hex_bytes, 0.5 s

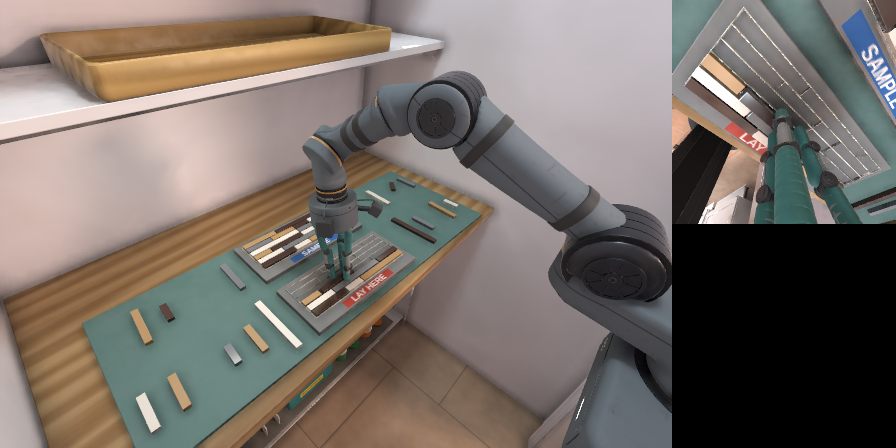R 33 565 556, 13 99 -9, -68 16 71, 24. Camera 612, 2 61 79, 100 -4 0

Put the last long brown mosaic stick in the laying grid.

81683581B80184F7F3DAD
